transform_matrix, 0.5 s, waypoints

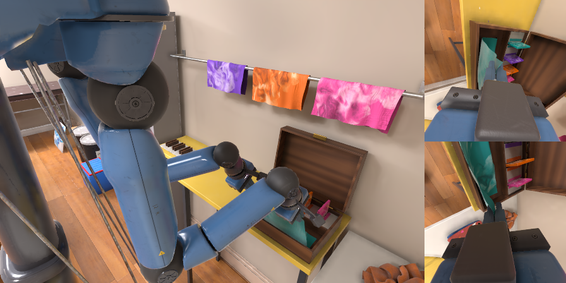R 513 -282 167, 57 5 -82, 82 7 57, 6. L 498 -98 166, 57 5 -82, 81 7 58, 6. Base. Camera -42 -568 693, 55 71 -44, 79 -61 1
right matrix: -0.089 0.816 0.571 0.513 0.996 0.072 0.053 -0.282 0.002 0.573 -0.819 0.167; gripper: 0.006
left matrix: -0.087 0.815 0.573 0.498 0.996 0.073 0.047 -0.098 -0.004 0.575 -0.818 0.166; gripper: 0.006
base: 0.000 0.000 0.000

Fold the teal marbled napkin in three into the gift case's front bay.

right matrix: -0.090 0.816 0.571 0.530 0.996 0.073 0.053 -0.281 0.002 0.573 -0.820 0.147; gripper: 0.000
left matrix: -0.087 0.815 0.573 0.513 0.996 0.073 0.047 -0.096 -0.004 0.575 -0.818 0.146; gripper: 0.000
